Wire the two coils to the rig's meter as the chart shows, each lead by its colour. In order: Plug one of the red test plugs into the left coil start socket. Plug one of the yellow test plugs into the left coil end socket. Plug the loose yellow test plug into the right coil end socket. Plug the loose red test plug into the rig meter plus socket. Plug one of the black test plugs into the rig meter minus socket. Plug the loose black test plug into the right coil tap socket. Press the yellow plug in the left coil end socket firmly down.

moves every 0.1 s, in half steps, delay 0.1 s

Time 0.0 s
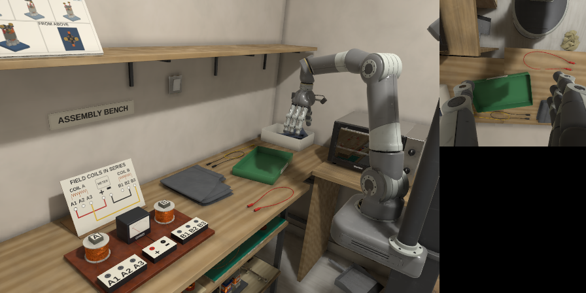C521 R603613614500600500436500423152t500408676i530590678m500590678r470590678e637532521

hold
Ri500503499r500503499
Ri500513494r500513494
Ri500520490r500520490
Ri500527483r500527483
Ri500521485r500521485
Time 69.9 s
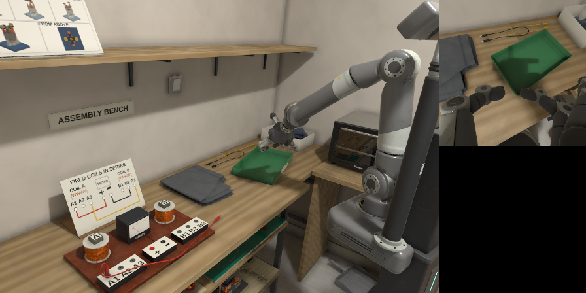C521 R574637605482577562592491538027t500473658i530625657m500524660r470623658e643528504

B500500430
B500500435
B500500443
B500500452
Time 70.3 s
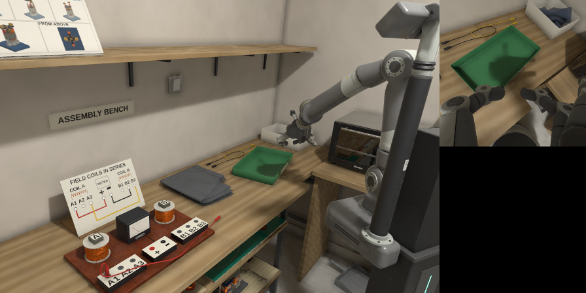C521 R600637619494577564598492519027t500473658i530625657m500524660r470623658e648528506

B500500464
R498498498 B500500477
B501500490
R498500498 B507500499
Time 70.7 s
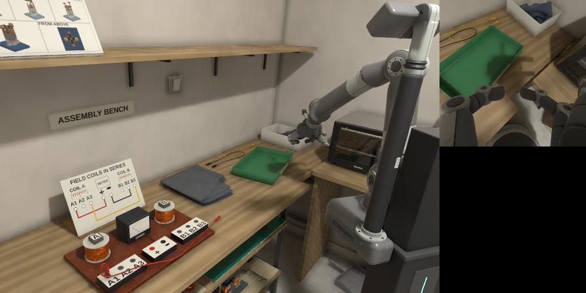C521 R611637623499577564599492511027t500473658i530625657m500524660r470623658e650528507

B520500501
B534500501
B546500501
B554500501
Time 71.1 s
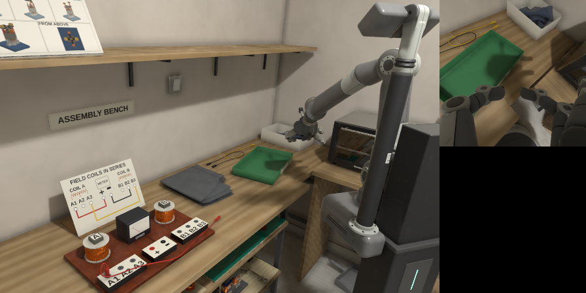C521 R607637636499576564599491511027t500473658i530625657m500524660r470623658e646528520

B557500501
B555500501
B549500500
R500498498 B539500500
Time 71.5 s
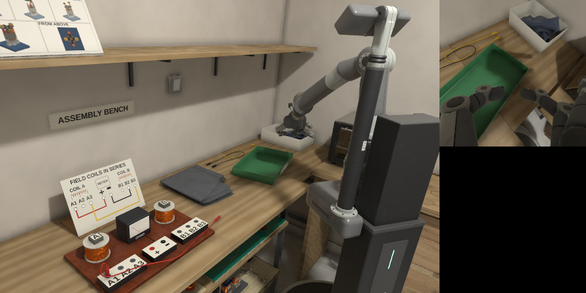C521 R599637660499577564599491511027t500473658i530625657m500524660r470623658e639528543

B526500500
B511500501
B502500505
B499500515
